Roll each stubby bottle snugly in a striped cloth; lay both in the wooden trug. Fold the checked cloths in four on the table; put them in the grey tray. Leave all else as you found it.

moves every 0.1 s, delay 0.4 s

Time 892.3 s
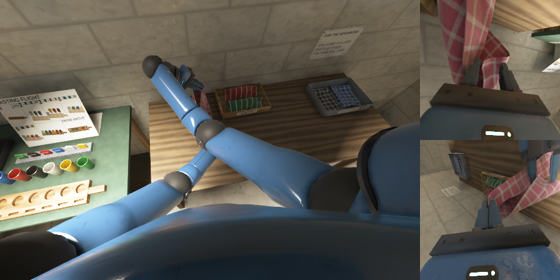C562 R496640389568567530439574473006e508615312 L489692387453527584413500451044e479639278

hold
L500500500500500500495
hold
hold
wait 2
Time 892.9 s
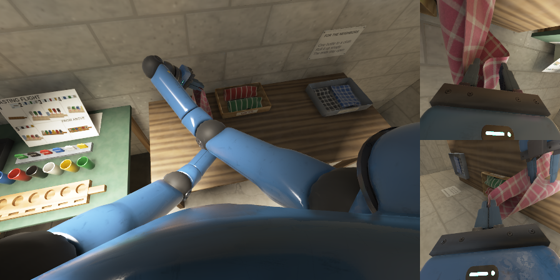C562 R496640389568567530439574473006e508615312 L489693387453527584413500451044e479639278

hold
L499500499500500500493
hold
hold
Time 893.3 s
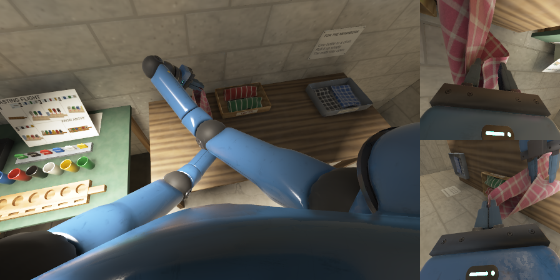C562 R496640389568567530439574473006e508615312 L489693387453527584413500451039e479639278

hold
L500499500500500500493
hold
hold
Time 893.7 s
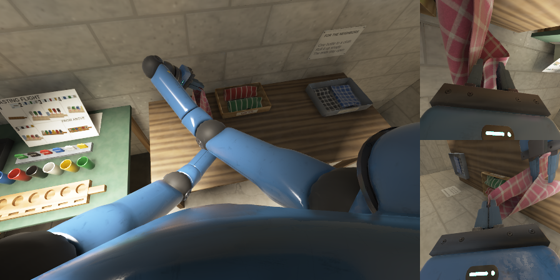C562 R496640389568567530439574473006e508615312 L488693387453527584413500451032e479639278

hold
L500500499500500500493
L499500499
hold
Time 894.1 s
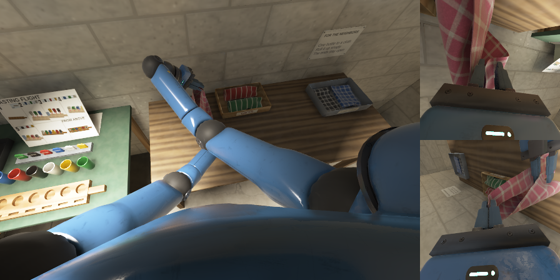C562 R496640389568567530439574473006e508615312 L488693387453527584413500451025e479639278

L500500500
L500500500500500500493
hold
hold
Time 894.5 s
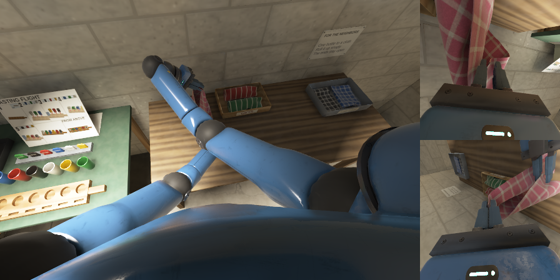C562 R496640389568567530439574473006e508615312 L488693387453527584413500451018e479640277

hold
L500500500500500500496
hold
L499500499500500500497
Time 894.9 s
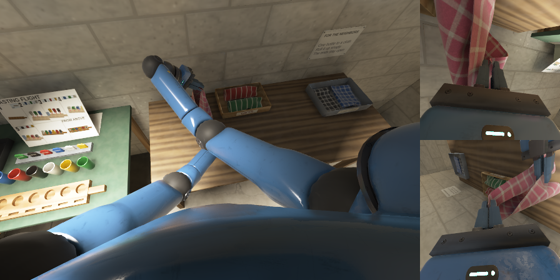C562 R496640389568567530439574473006e508615312 L488693387453527584413500451011e479640277

hold
L500500500500500500505
L500499500500500500497
hold
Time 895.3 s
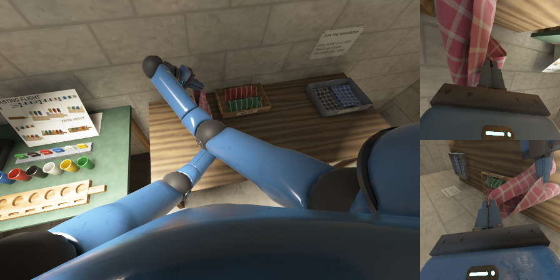C562 R496640389568567530439574473006e508615312 L488693387453527584413500451002e479639278

L500500499500500500497
L500500500
hold
hold
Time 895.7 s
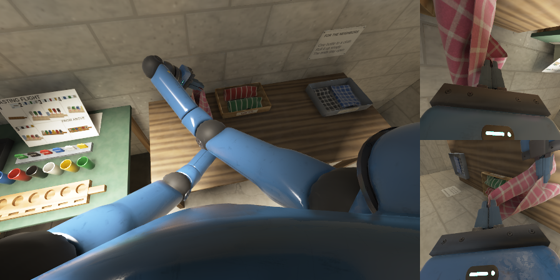C562 R496640389568567530439574473006e508615312 L488693387453528584413500451004e479640277

L500500500500500500504
hold
L500499499
hold
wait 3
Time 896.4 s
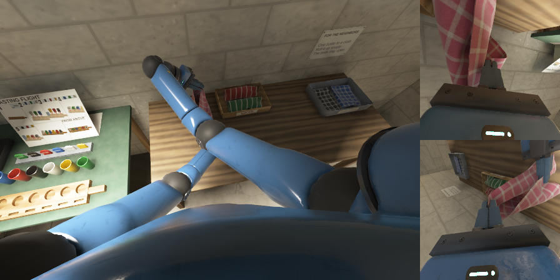C562 R496640389568567530439574473006e508615312 L488693387453528584413500451002e479640278

hold
R501500499500499500500 L499499499499501500500
R503500498500496500500 L496498497499502501500
R504500497500492500500 L492497494498504502500
R505499495500489500500 L489495492497506503500
R507499493500487500500 L487494490497507504500
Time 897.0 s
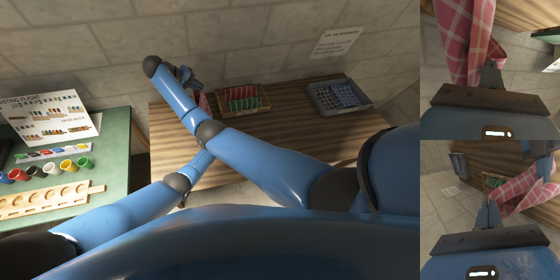C562 R497640389568567530439574473006e508615312 L488693387453528584413500451002e479640277

R508500493501485500500 L485493489497508505500
R509500493501484500500 L485493489496508505500
R509500493500484499500 L485493489496508505500
R509500493500485499500 L485493489496508506500
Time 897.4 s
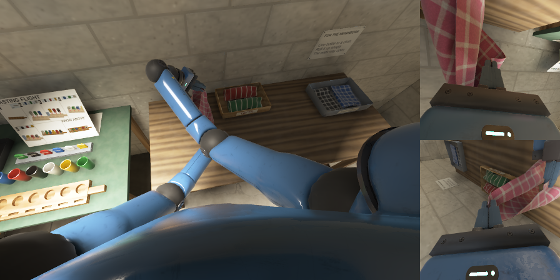C562 R499640388563567539443574464006e511622308 L484691384458530586410495457002e473646270

R508499493500485500500 L486492489495509507500
R508499493500486500500 L488489489494509508500
R508499493500487500500 L490487490494508509500
R508499493500488500500 L491486490494508510500
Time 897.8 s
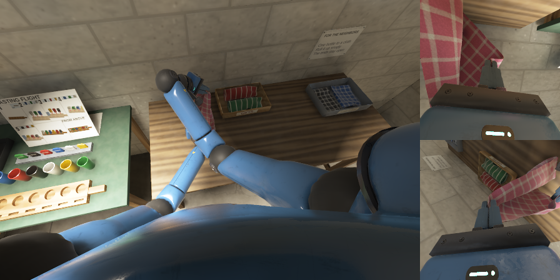C562 R502640385552567554454574452006e518634299 L477689380467532589406486470002e464652258

R509500493500489500500 L493484490493509511500
R509500493499489500500 L494484491493509512500
R509499492499488500500 L494484491493508512500
R508499492500488500500 L493484491493508512500
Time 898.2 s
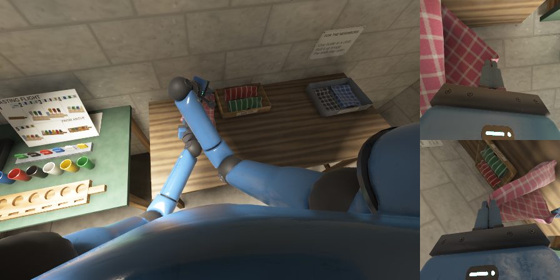C562 R506639382539567563465574443006e525642293 L472684375474537589405472484002e458655249

R508499493500489500500 L492484490493508512500
R508499493500489499500 L493483490493508512500
R509499492500489500500 L493484490493509512500
R509500492499489500500 L493484490492509512500
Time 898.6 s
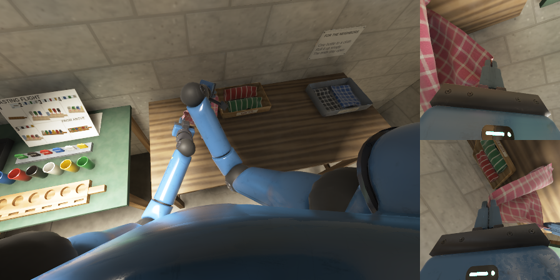C562 R510639378526568569476574437006e532646287 L469676370479543588411455500002e455656244

R508499492499489500500 L493483491492508512500
R506499492500490500500 L494482491493508512500
R506499493500491500500 L495480490493509512500
R505498493500492500500 L496479490493509511500
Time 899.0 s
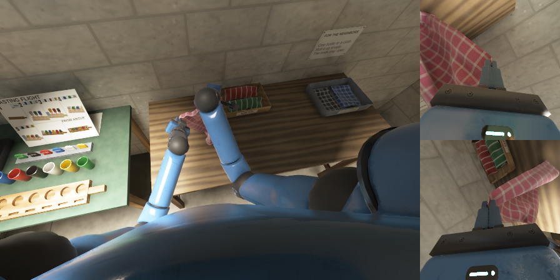C562 R513639375514568572487574433006e538650282 L466669366482549586422441518002e454656241

R505497492500493500500 L496478491493509511500
R504497492499494500500 L496477491493509511500
R504498493499494500500 L496477490493510511500
R504498493500494500500 L496477490493510511500
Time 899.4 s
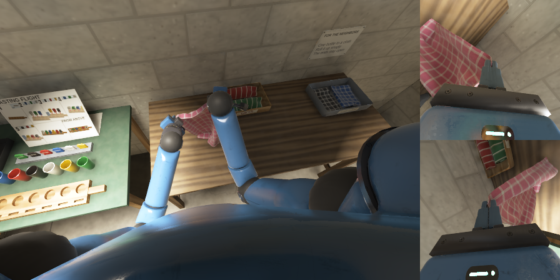C562 R516639372503568573497573432006e543652278 L463661362484555582437431535002e453656241

R504497493500493500500 L497477490493509511500
R505497492499493500500 L497477491494509511500
R505497492499494500500 L496478491494509511500
R504498494500495500500 L496480491494508510500
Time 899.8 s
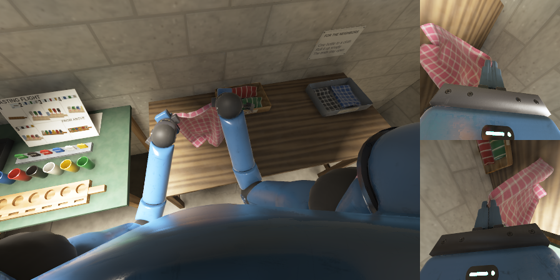C562 R518638369496569573504573431006e546653275 L462651357487562578455426551002e454656244

R503498495500495500500 L497483492494507508500
R502499496 L498487495496505506500
R501499497499498500500 L498492497498503504500
hold
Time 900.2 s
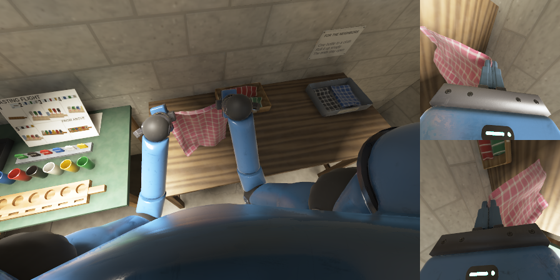C562 R520636365489569571511572432006e548654273 L460641353486567573476426563002e455655250

hold
hold
hold
hold
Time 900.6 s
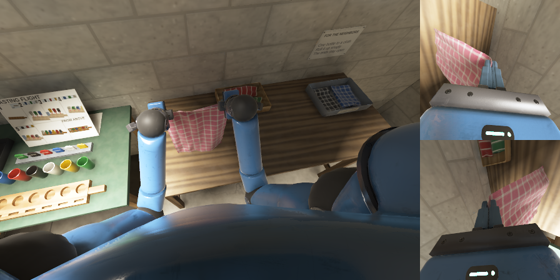C562 R521636364485570570514572432006e549654272 L459636351486569571486428568002e456653255

hold
hold
hold
hold
